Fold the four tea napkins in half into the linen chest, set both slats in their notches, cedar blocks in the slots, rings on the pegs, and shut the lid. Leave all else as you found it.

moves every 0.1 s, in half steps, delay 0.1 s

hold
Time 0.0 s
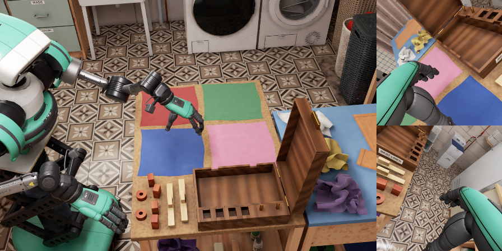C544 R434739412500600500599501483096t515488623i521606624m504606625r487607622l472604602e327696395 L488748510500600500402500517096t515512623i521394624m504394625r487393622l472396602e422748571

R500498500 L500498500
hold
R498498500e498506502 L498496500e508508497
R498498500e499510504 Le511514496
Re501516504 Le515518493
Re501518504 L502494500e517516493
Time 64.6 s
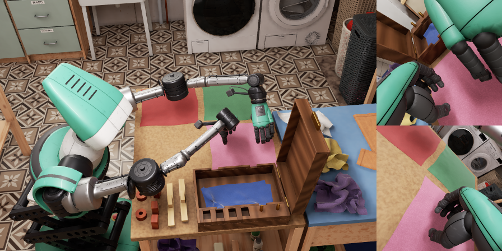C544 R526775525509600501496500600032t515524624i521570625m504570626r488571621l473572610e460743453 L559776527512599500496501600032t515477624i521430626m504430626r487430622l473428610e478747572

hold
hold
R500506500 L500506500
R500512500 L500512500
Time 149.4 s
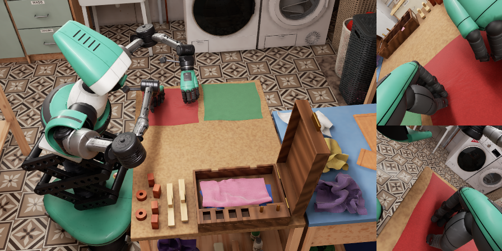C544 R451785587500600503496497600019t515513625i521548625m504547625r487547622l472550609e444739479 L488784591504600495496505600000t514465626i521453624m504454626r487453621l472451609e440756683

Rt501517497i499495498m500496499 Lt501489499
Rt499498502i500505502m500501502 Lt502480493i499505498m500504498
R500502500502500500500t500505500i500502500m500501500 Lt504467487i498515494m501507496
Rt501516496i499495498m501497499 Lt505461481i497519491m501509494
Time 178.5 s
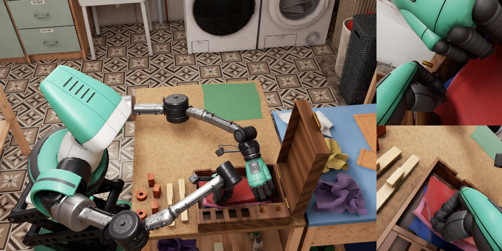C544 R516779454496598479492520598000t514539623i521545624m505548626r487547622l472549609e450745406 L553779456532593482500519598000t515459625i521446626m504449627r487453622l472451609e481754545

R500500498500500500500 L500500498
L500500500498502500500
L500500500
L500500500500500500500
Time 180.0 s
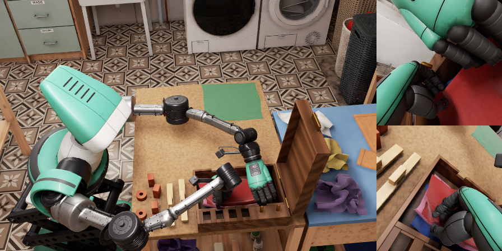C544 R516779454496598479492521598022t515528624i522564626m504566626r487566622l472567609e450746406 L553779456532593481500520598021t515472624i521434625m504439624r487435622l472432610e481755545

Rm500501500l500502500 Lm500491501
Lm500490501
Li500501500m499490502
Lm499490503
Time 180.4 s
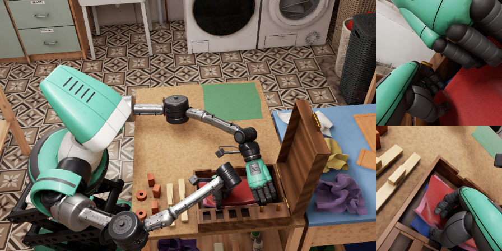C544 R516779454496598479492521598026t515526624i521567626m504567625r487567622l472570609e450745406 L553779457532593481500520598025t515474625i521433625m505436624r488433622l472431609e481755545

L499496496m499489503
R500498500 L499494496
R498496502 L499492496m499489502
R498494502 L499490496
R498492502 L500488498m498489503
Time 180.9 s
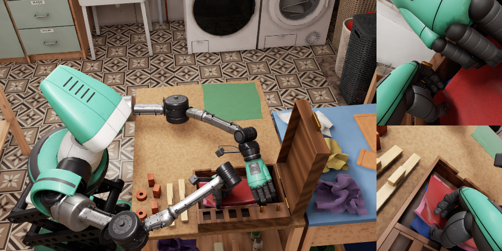C544 R516779454496598479492521598026t515526624i521567626m504567625r487567622l472570609e450745406 L553779457532593481500520598026t515474625i521433625m505434625r488433622l472431609e481755545

R500490502 L500486500
R499486504 L500482502
R499482506 L501480504m498492501
R499476508 L499476504m499494501
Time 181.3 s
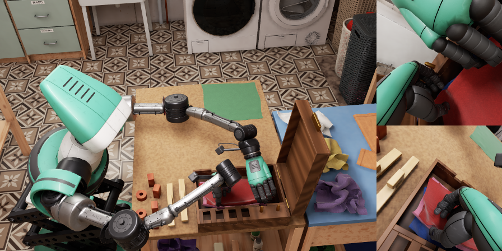C544 R516776455496598479493521598026t515526624i521567626m504567625r487567622l472570609e451744407 L553776458532593481500520598030t515474625i521433625m503425627r488433622l472431609e481753546

R500472510 L497472509m500502499
R499466514 L499464514m501507499
R497462517 L499460518m501508498e498476511
R496458523e504472522 L498458523m501505499
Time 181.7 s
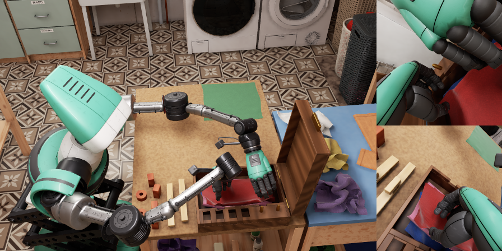C544 R516770457496598479492521598026t515526624i521567626m504567625r487567622l472570609e452742409 L553770460532593481500520598028t515474625i521433625m503429626r488433622l472431609e481751546

R497460529 L497458529
R499460537 L496460535
R496470535 L496470535
R498482521 L500482522
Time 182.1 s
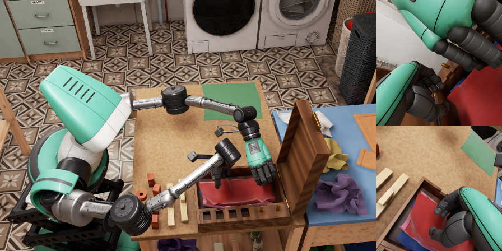C544 R515761465496598479492521598026t515526624i521567626m504567625r487567622l472570609e453736416 L552761467532593481500520598026t515474625i521433625m504432625r488433622l472431609e480746552

R499494506
hold
hold
hold
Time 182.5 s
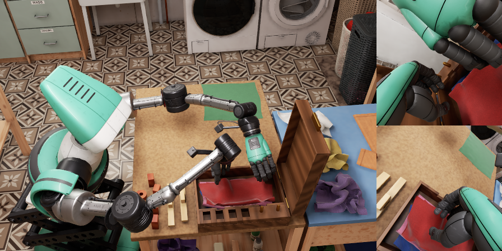C544 R515761465496598479492521598026t515526624i521567626m504567625r487567622l472570609e453736416 L552761468532593481500520598026t515474625i521433625m504432625r488433622l472431609e480746552

L496508501501500504500t500498500m500501500r500502500l500501500
L494518499503500508500r500504500l500504500
L492526499506500509500t500490498i500504499m500503499
L492530499506500511500t500498500i500501500m500502500l500501500
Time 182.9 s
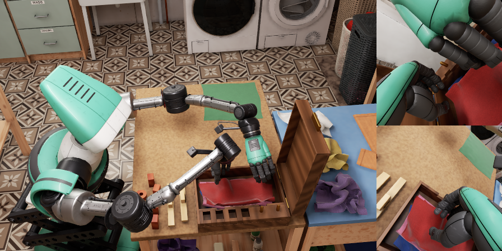C544 R515761465496598479492521598026t515526624i521567626m504567625r487567622l472570609e453736416 L551763468528594482500518598024t515472624i521433625m504433625r488435622l472433609e480747552

L490534500504500513500t500496499i500502500m500501500l500501500
L489536498504500513500t501487496i500507499m500504499
L489536498506500511500t500501500i500500501m501500500
L491536497506500509500t500495499i500503500m500502500
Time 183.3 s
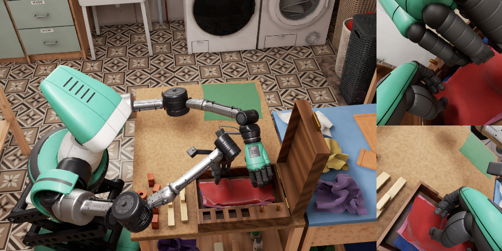C544 R515761465496598479492521598026t515526624i521567626m504567625r487567622l472570609e453736416 L549771468520597486498515599009t516462622i521439624m504437624r488436622l472435609e480749550

L494534499503500506500t499508503i500498501m500500501
L496534499
L498528498t500506501
L500522498
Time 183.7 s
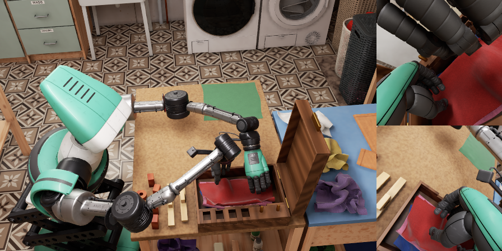C544 R515761465496598479492521598026t515526624i521567626m504567625r487567622l472570609e453736416 L548779467516598488498512599017t515469625i521437626m504437625r488436622l472435609e481753550

L500512498t500501500
hold
L498498500
hold
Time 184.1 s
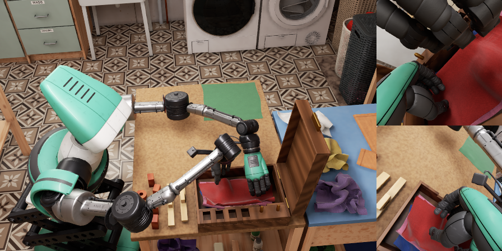C544 R515761465496598479492521598026t515526624i521567626m504567625r487567622l472570609e453736416 L548781467517598488498512599018t515470624i521437626m504437625r488436622l472435609e481754550

hold
L500500500
L500502500
hold
hold
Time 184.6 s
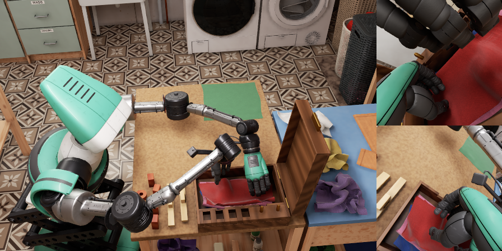C544 R515761465496598479492521598026t515526624i521567626m504567625r487567622l472570609e453736416 L548781467516598488498512599018t515470625i521437626m504437625r488436622l472435609e481754550

hold
L498500500
L498502500
hold
hold
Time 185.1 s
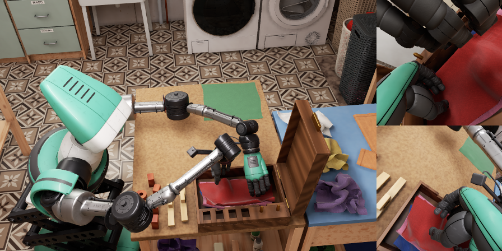C544 R515761465496598479492521598026t515526624i521567626m504567625r487567622l472570609e453736416 L548782467517598488498512599018t515470624i521437626m504437625r488436622l472435609e481754550

L500500500
hold
hold
L500502500t501500500
L500504500
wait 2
L502504498
L503504495
L503502493
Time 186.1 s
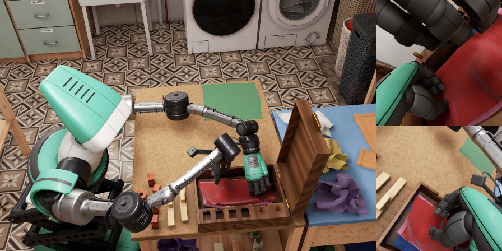C544 R515761465496598479492521598026t515526624i521567626m504567625r487567622l472570609e453736416 L548782467517598488498512599017t515470624i521437626m504437625r488436622l472435609e481754549

L505502493
L505502493
L504502491
L506502491
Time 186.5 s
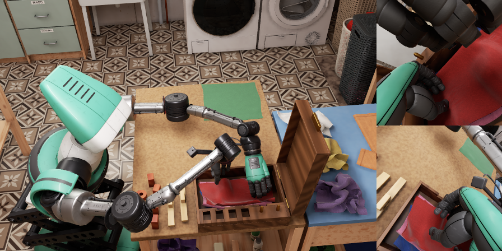C544 R515761465496598479492521598026t515526624i521567626m504567625r487567622l472570609e453736416 L549782465516598488498512599018t515470624i521437626m504437625r488436622l472435609e481754547

L506502491
L506502491
L506502491
L508502490500500500500t499499500
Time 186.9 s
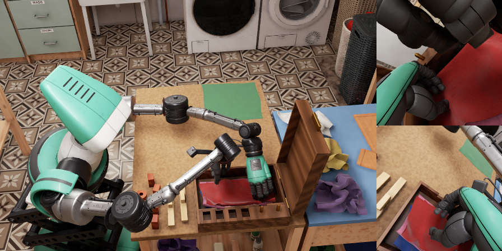C544 R515761465496598479492521598026t515526624i521567626m504567625r487567622l472570609e453736416 L550782464516598488498512599018t516470624i521437626m504437625r488436622l472435609e481754544

L508504488
L508504488
L506502491
L506504491
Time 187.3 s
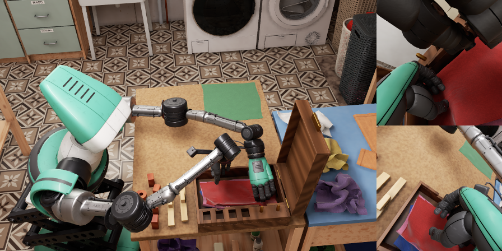C544 R515761465496598479492521598026t515526624i521567626m504567625r487567622l472570609e453736416 L552782462516598488498512599018t515470625i521437626m504437625r488436622l472435609e479752538

L506504491
L504504491
L505504493
L505504493
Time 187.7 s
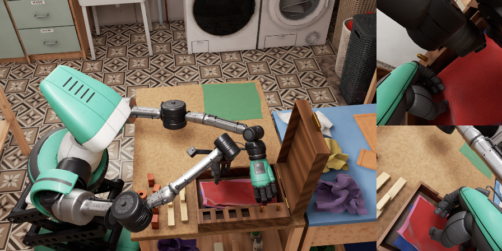C544 R515761465496598479492521598026t515526624i521567626m504567625r487567622l472570609e453736416 L553782460516598488498512599018t515470625i521437626m504437625r488436622l472435609e478751533

L505504493
hold
Lt500499499
hold
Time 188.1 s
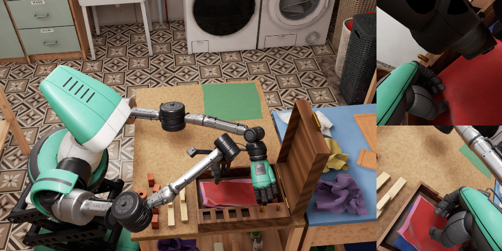C544 R515761465496598479492521598026t515526624i521567626m504567625r487567622l472570609e453736416 L553782459516598488498512599018t515470624i521437626m504437625r488436622l472435609e478751531

hold
L502502500
hold
hold
Lt500499501
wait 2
Lt501499500
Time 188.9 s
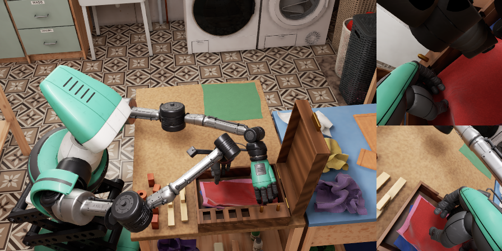C544 R515761465496598479492521598026t515526624i521567626m504567625r487567622l472570609e453736416 L553782459516598488498512599017t515469625i521437626m504437625r488436622l472435609e478751531

Rt500498500i500503500m500502500r500503500l500502500 L502502500t501501500i500499500m500499500r500498500l500498500
R501500504502500500500t500493500i500507500m500507500r500507500l500507500 L502490500t501507500i500493500m500493500r500493500l500493500
R499498508506500499500 L500476502t500514500i500489500m500489500r500490500l500489500
R496498511508502499500 L497462509r500491500
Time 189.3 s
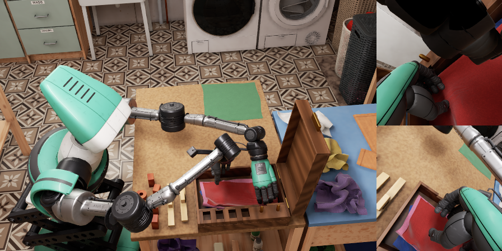C544 R515761466497598480493520598034t515522624i521572626m504572625r487572622l472574609e453736416 L554781459516598488498512599025t516473625i521433626m504433625r488432622l472430609e477750530

R494498513509502496500 L497454515502500500500t499506500
R495498517511502496500 L495454527506500499500t500501500
R495496517512502498500 L490460536508500501500t500499500
R495498517512502498500 L490462547508498501500
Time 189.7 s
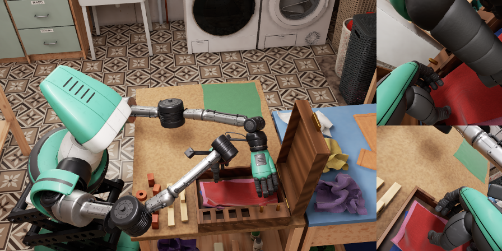C544 R515760469499599487494512599039t515520624i521574626m504574625r487574622l472577609e453738414 L553772464517598491498510600041t515482625i521426626m504426625r488425622l472423609e477746530

R495498519511500496500 L488462545508498499500e510480557
R495498517511500496500 L487464543508498499500
R495498515512502498500 L489466539508498501500
R496498511510502498500 L492470534506500501500
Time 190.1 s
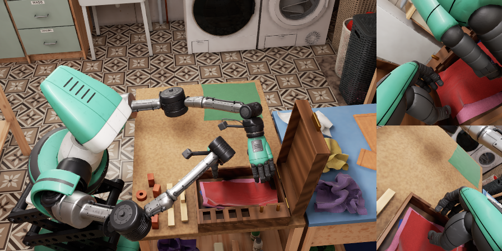C544 R514760474501600496496504600040t515520624i521574626m504574625r487574622l472577609e452740411 L550763474518598498496503600040t515481625i521426626m504426625r488425622l472423609e479741543

R498498511508500499500 L493476528506500501500
R499500506504500499500 L495484517
hold
hold
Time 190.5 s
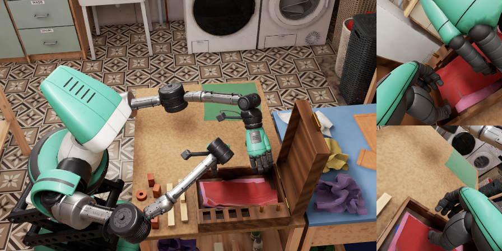C544 R514760475502600500496500600040t515520624i521574626m504574625r487574622l472577609e452741410 L549760478517598501496500600040t515481625i521426626m504426625r488425622l472423609e478740545

hold
hold
L499510496498500498500t500497500i500503500m500503500r500503500l500503500
L501520492495500497500t500491500i500506500m500508500r500508500l500506500
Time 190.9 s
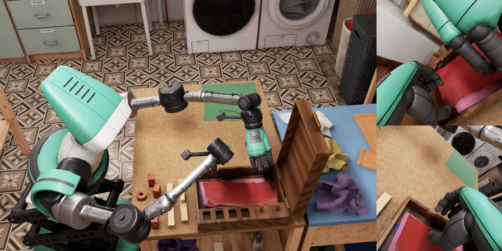C544 R514760475502600500496500600040t515520624i521574626m504574625r487574622l472577609e452741410 L550761478518598500496501600039t515481625i521426626m504426625r488426622l472424609e479740546

L504528489493502497500t500489500i500506500r500511500l500506500
L506532487491502496500t500495500i500506500m500506500r500506500l500506500
L505538485491502496500m500502500r500504500l500505500
L505538483491502496500t500493498i500505499m500503499
